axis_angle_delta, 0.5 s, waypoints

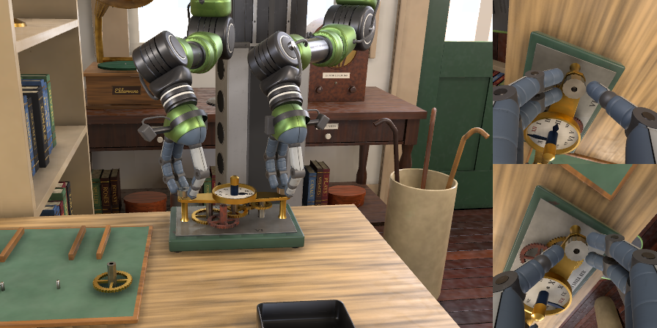R 400 -354 97, -2 0 -100, -93 -38 1, 23, tips 0 -20 145, 12 21 147, -12 18 146. L 442 -176 97, -2 0 -100, 100 3 -2, 25, tips 0 21 145, 12 -21 146, -12 -21 147. Base. Camera 1265 -559 441, -89 33 -32, 34 94 2

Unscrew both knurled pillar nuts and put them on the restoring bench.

right position: 0.2 -0.1 0.1; rotation: -0.01 -0.03 -1.00 31.4; gripper: 0.3; thumb: 0.0 0.8 -0.1; index: 0.0 -0.8 -0.2; middle: 0.0 -0.6 -0.1
left position: 0.3 -0.2 0.1; rotation: -0.01 -0.03 -1.00 31.8; gripper: 0.4; thumb: 0.0 -0.6 -0.1; index: 0.0 0.5 0.0; middle: 0.0 0.6 -0.1
base: 0.0 0.0 0.0
